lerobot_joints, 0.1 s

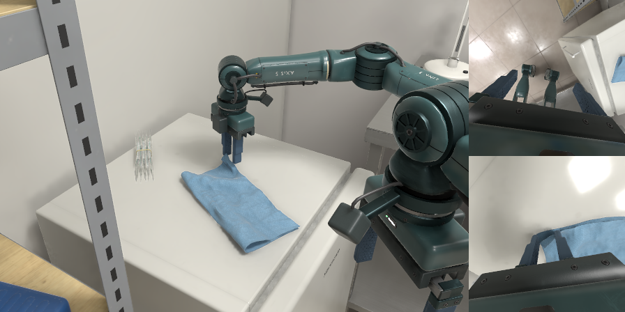R joints 102 74 -108 63 -84 86 -32, 444 -599 43, 0 0 -100, -35 94 0, 31. L joints 112 12 -83 86 -69 103 -103, 416 -5 233, 0 0 -100, 0 -100 0, 110. Torso joints 327. Camera 661 261 614, -21 -81 -54, -97 25 0
{"right_j1.pos": 102.5, "right_j2.pos": 73.9, "right_j3.pos": -107.8, "right_j4.pos": 63.4, "right_j5.pos": -84.4, "right_j6.pos": 86.2, "right_j7.pos": -31.9, "right_grip.pos": 28, "left_j1.pos": 111.7, "left_j2.pos": 12.2, "left_j3.pos": -82.7, "left_j4.pos": 85.9, "left_j5.pos": -69.2, "left_j6.pos": 102.7, "left_j7.pos": -102.6, "left_grip.pos": 100, "t1.pos": 326.6}

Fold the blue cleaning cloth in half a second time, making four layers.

{"right_j1.pos": 101.9, "right_j2.pos": 66.5, "right_j3.pos": -106.5, "right_j4.pos": 52.9, "right_j5.pos": -82.9, "right_j6.pos": 88.2, "right_j7.pos": -32.9, "right_grip.pos": 28, "left_j1.pos": 111.7, "left_j2.pos": 12.1, "left_j3.pos": -82.7, "left_j4.pos": 85.8, "left_j5.pos": -69.2, "left_j6.pos": 102.7, "left_j7.pos": -102.5, "left_grip.pos": 100, "t1.pos": 326.6}
